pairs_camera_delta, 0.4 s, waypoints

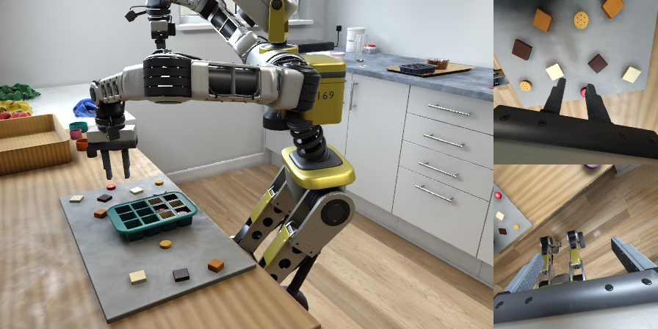R -254 -309 1239, 0 93 38, -16 -37 91, 110. L -327 23 1042, 1 93 37, -99 6 -11, 33. Base. Camera 480, -1 -93 -38

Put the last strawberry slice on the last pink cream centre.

R: position x=+0 y=+0 z=+0 | L: position x=-33 y=+16 z=+35 rotation rx=+0.0 ry=+5.5 rz=+2.5
